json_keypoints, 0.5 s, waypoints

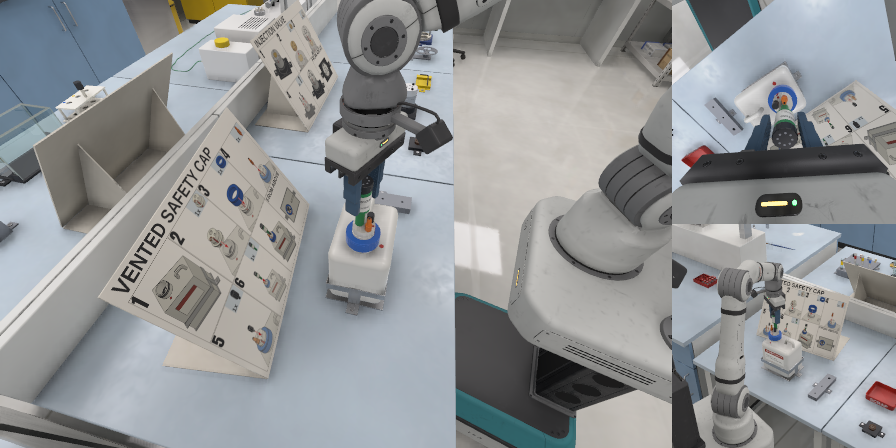R 462 258 258, 0 0 -100, 22 98 0, 38. Base. Camera 344 571 582, 30 -58 -76, -89 -46 0
{"arm": {"points": [462.6, 258.1, 378.0, 455.8, 229.8, 258.0, 468.4, 286.3, 257.9]}, "base": [0.0, 0.0, 0.000]}

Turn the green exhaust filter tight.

{"arm": {"points": [461.7, 258.8, 378.0, 483.3, 239.3, 258.1, 439.9, 277.6, 258.0]}, "base": [0.2, 0.0, 0.000]}
